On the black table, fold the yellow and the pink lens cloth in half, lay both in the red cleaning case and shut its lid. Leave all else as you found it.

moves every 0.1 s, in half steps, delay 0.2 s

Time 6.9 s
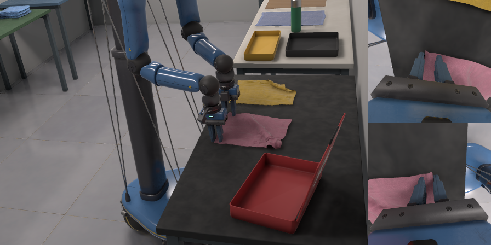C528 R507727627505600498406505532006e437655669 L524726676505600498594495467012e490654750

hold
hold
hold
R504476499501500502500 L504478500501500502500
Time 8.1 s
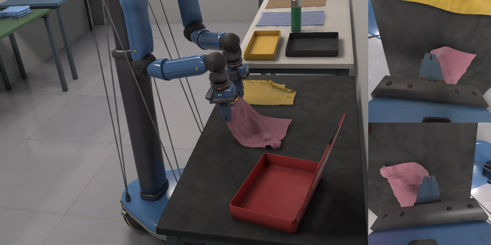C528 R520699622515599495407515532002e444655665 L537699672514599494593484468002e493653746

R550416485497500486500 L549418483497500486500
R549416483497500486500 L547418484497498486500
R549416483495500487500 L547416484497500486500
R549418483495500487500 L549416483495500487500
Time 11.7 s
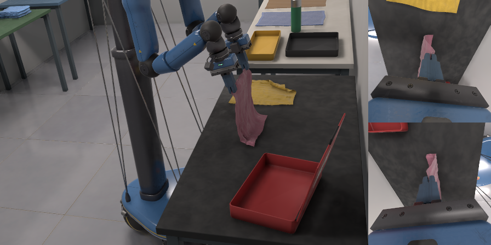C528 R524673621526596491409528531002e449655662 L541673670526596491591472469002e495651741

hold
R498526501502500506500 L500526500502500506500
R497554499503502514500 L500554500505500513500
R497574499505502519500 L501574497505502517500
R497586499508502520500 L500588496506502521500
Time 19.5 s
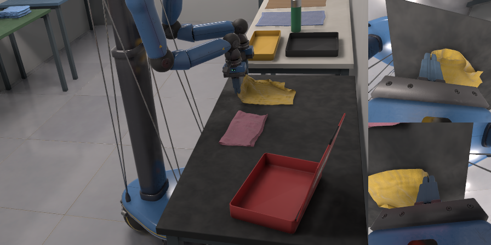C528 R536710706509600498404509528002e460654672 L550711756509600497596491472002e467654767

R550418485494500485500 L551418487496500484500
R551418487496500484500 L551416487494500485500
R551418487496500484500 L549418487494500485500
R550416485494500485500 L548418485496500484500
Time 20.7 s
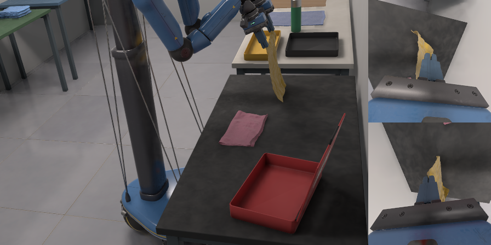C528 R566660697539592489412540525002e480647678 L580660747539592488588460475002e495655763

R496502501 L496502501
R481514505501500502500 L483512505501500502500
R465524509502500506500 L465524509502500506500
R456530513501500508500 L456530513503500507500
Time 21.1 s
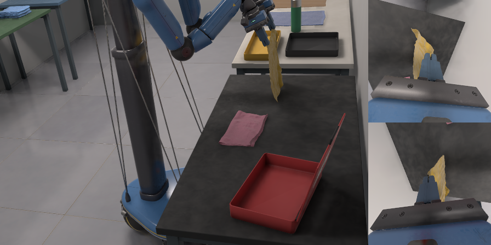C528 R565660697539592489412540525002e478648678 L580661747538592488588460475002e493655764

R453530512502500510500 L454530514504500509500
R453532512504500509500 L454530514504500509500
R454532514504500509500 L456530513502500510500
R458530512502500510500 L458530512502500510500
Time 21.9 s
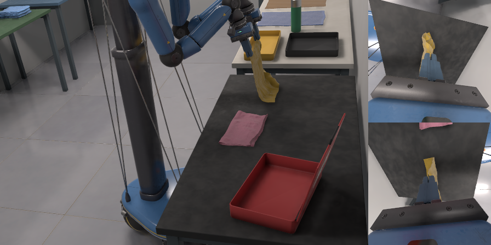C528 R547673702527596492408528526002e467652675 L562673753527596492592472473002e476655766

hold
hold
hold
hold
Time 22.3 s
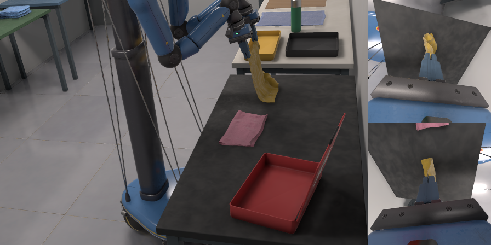C528 R547674702526596492408528526002e467652675 L561674753526596492592473473002e476655766

hold
R516482496498500494500 L516488496498500494500
R533466491498500490500 L533478491497500488500
R542456488497500486500 L542472488497500486500
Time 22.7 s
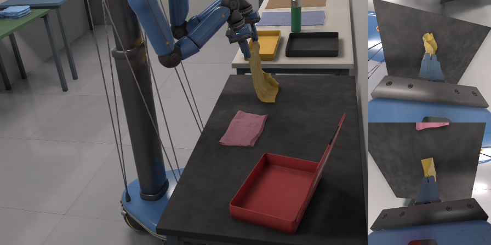C528 R547673702527596492408528526002e468652675 L561673752527596492592472473002e477655766

R544454487495500487500 L546470486497500486500
R545452489494500485500 L544468487497500486500
R545454489496500484500 L542468488494500485500
R541456488497500486500 L541470488494500485500
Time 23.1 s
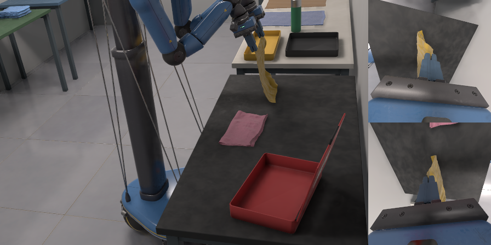C528 R556663700536593489411537525002e474650677 L571667750536593490589462474002e483655765

R535462491497500488500 L534474489497500488500
R519478495497500493500 L520484492499500492500
hold
hold
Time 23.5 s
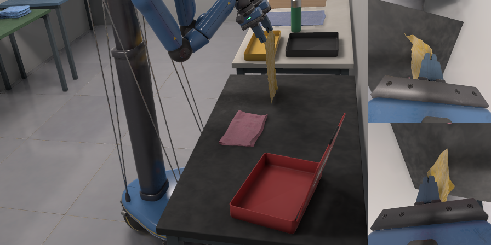C528 R565655698545589487415546524002e478648679 L579661747545589487585454475002e488655764

hold
hold
R500500500
hold
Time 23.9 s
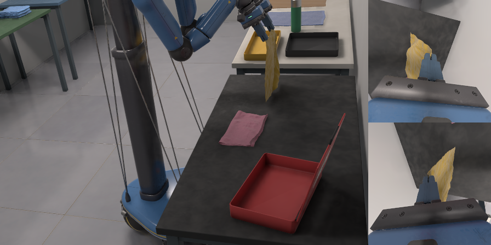C528 R565655697545588487415547524001e478648679 L579661747546588487585453475002e488655764

hold
hold
hold
hold
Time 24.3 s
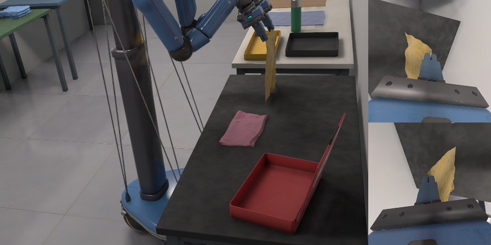C528 R565655697545588487415547524001e478648679 L579661747545588487585453475002e488655764

hold
hold
hold
hold
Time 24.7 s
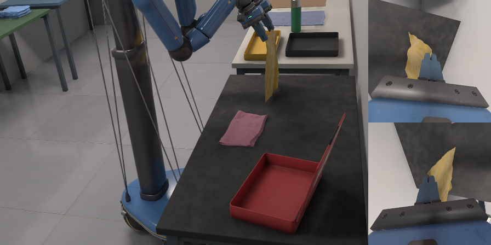C528 R565655697545588487415547524001e478648679 L579661747545588487585453475002e488655764

hold
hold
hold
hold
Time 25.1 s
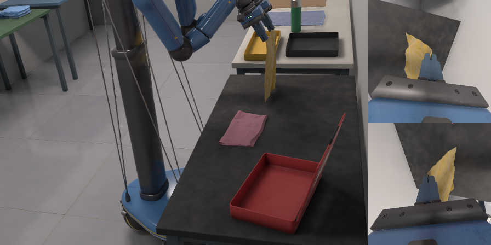C528 R565655697545588487415547524001e478648679 L579661747545588487585453475002e488655764

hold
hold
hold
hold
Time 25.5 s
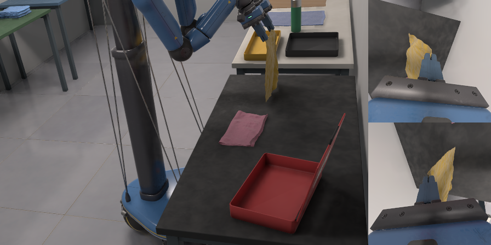C528 R565655697545588487415547524001e478648679 L579661747545588487585453475002e488655764

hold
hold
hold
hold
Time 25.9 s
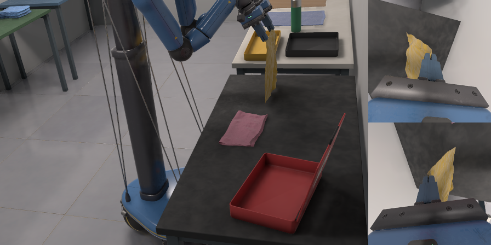C528 R565655697545588487415547524001e478648679 L579661747545588487585453475002e488655764

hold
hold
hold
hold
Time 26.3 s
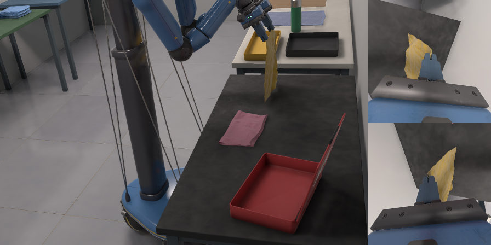C528 R565655697545588487415547524001e478648679 L579661747545588487585453475002e488655764

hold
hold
R483512505501500504500 L481512505501500504500
R463526510503500507500 L463526510501500508500
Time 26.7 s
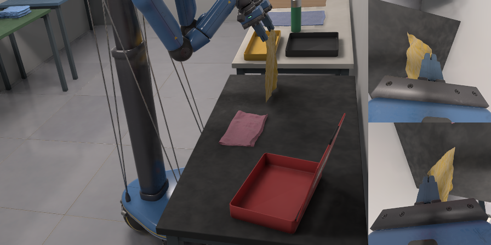C528 R565655697545588487415547524001e478648679 L579661747545588487585453475002e488655764

R454530514503500507500 L456530513501500508500
R451532513501500508500 L454530514504500509500
R453532512502500510500 L453532512504500509500
R455532511504500509500 L453532512504500509500
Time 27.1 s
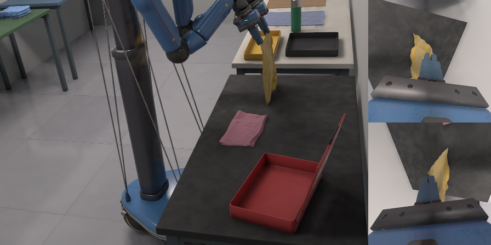C528 R557660700541591488413542525002e472650677 L572666749541591488587458475002e479655766

R458532512504500509500 L458532512502500510500
R461528511501500508500 L464528512501500508500
R477516507 L477516507
R492504501501500502500
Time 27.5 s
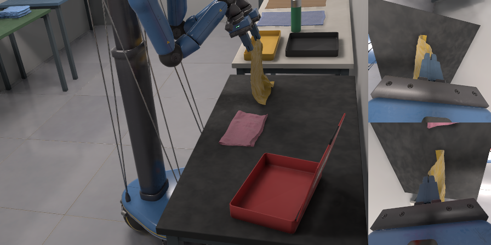C528 R547667702534593490410535526002e466652676 L562674752534594490590465474002e470654767

hold
R502500499
L500500500
hold
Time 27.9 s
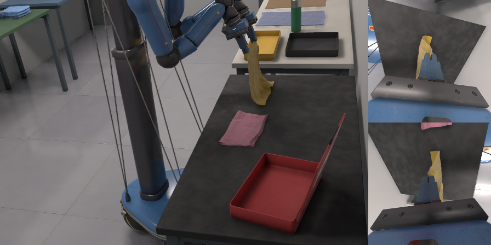C528 R545668703533594490410534526002e465652675 L560675753533594490590465474002e469654767

hold
hold
hold
hold
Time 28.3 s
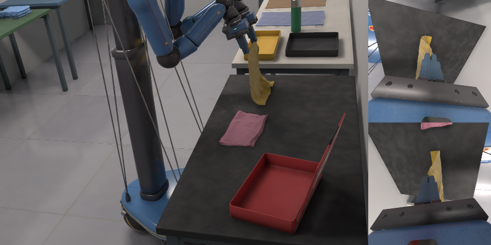C528 R546669703533594490410534526002e465652675 L560675753533594490590465474002e469654767

hold
hold
hold
R501528497503502507500 L501526497504500509500
R502560495505504517500 L504556494507502519500
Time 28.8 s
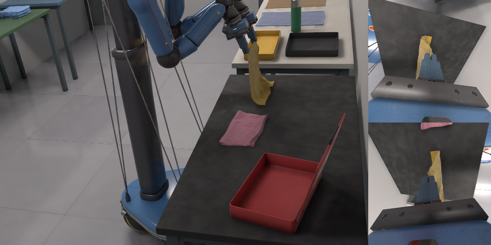C528 R546669703533594490410534526002e465652675 L560675753533594490590465474002e469654767

R505584491508504525500 L506576493508504525500
R507598491509502529500 L507588491509504529500
R508602488510504531500 L509592490509504529500
R511600489509504529500 L509590490509504529500
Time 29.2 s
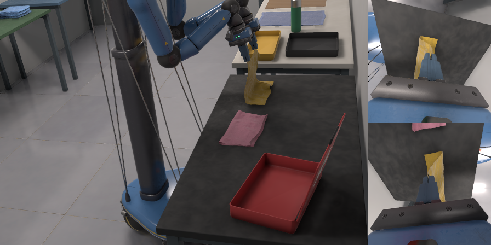C528 R546683702519598494406520529001e467652674 L561688751519598494594480471002e476655766

R519596488509502529500 L513586490509502529500
R525592488509502529500 L520580490509500529500
R532582488510502524500 L524570490508500525500
R534574489508500520500 L526560490506502521500
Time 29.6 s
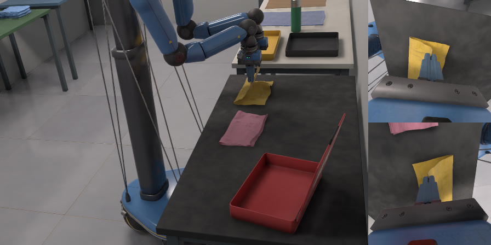C528 R549703699499600500405499531001e474650674 L563706749499600501595501468002e486655765

R531562490506500515500 L524552490505500517500
R522550491504500509500 L521542494504500509500
R512532493 L514528497501500504500
R503512497
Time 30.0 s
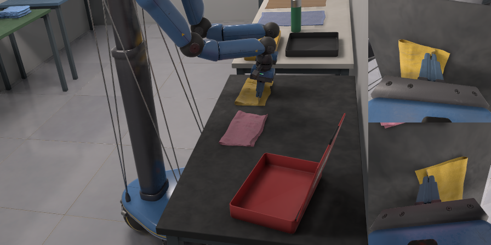C528 R557721697482598506407480532001e494640676 L569721747481598506593520469002e504653761

hold
L498500501
R500502500
hold
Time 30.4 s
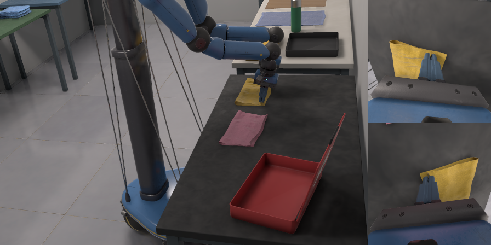C528 R558723696481598507407480531001e496639676 L570723747480598506593521469002e505653760

hold
hold
hold
R500498500501500502510 L502498499500500500510
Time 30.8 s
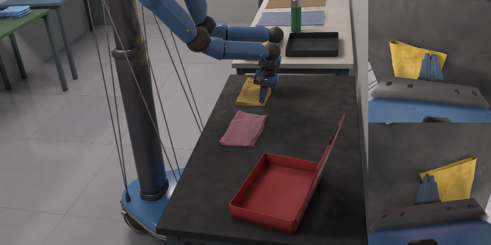C528 R558724696481598507407480531001e496639676 L570724747480598506593521469002e505653760

R502498499501500502521 L504498499500500500520
R506496498 L507496497
R509494496500500500525 L511494496500500500520
R513486495499500498500 L520486492499500498500
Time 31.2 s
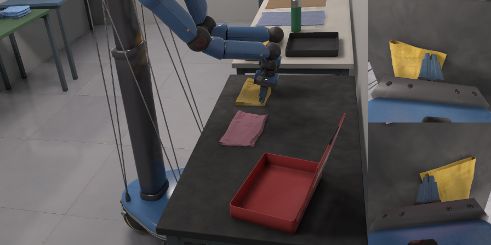C528 R558723696480598507407479531001e497638676 L571723747480598506593521469014e506653760

R515476494498500494517 L529478491499500496503
R502462499496500489500 L515462494497500488500
R487448505494500485500 L496446500495500483500
R466448511493500483500 L471448507495500483500
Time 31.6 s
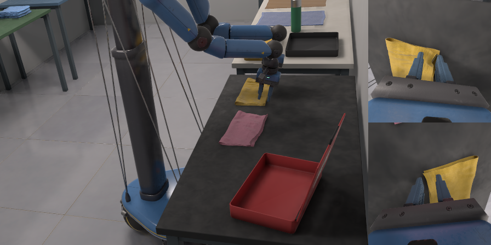C528 R561719695483598506407482532030e494640675 L576720745483598505593518469030e507652760

R438466522494500485500 L443466518495500487500
R416484531496500491500 L418482526496500491500
R411492535497500493500 L411492526497500493503
R416494533497500493500 L419494523497500493500
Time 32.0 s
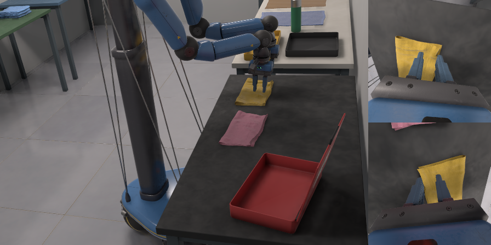C528 R552711699495600501405494532030e476649674 L567711747494600502595506468030e489655764

R430496525498500494500 L433496520498500494500
R451498517 L452498515499500496500
R477500507 L477500507499500498503
R496500501
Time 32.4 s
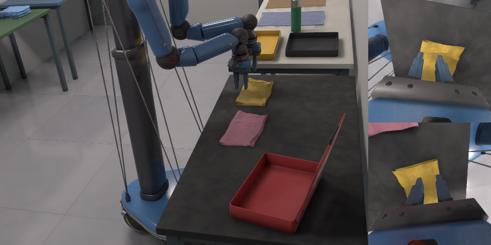C528 R536709705500600500405500532030e464653673 L552709752500600500595500468030e474655767

hold
L502500499
hold
hold
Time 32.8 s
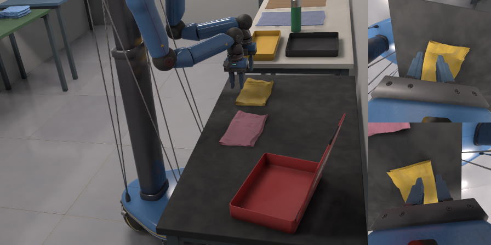C528 R534709705499600500405500532030e461654672 L549709753500600499595499468033e471654767

hold
hold
R496526500 L498526501
R493554498 L496554501
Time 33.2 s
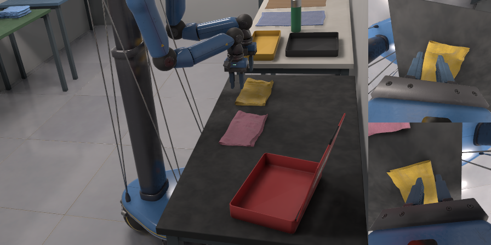C528 R533709706499600500405500532030e462654672 L549709753500600500595499468033e471654768

R490564497 L493564503
R492560497 L494560502
R495548498501500497500 L496548501
R500534500 L498534501
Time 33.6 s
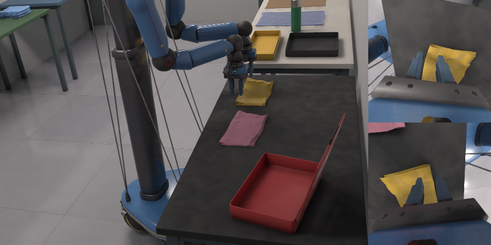C528 R532720705499600500405499532030e460654671 L548720753500600500595500468033e470654768

R500518500 L500518500
hold
R500502500500500500503
L500504500501502502500
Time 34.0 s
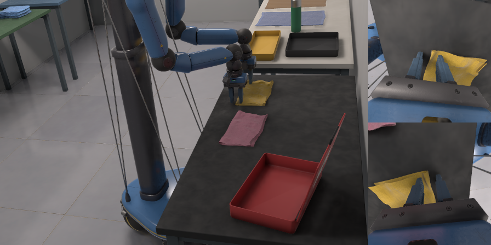C528 R531726705500600500405500532030e460654671 L548726753501600500595499468032e470654767

hold
hold
hold
hold
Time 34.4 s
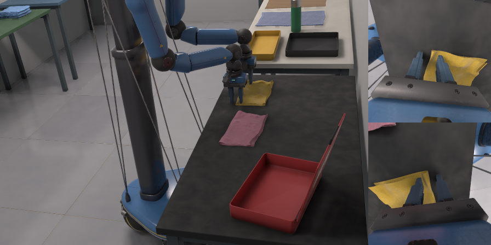C528 R531726705500600500405501532033e460654671 L548726753501600500595499467032e470654768

R507502497501500502483 L507504497501500502484
R516500496501500502467 L515504494501500502468
R521502494 L519504493498500501500
R519502493500500500500 L517504493
R511502496 L509504496
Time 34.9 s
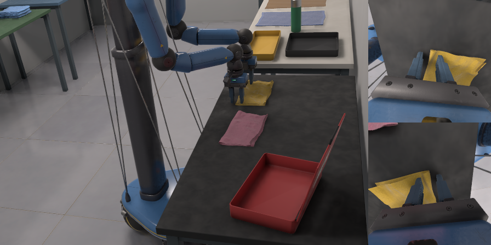C528 R533726704500600500405500532033e463653672 L550726752501600500595499467018e473655767

R506502498
L506504498500500500500
hold
hold
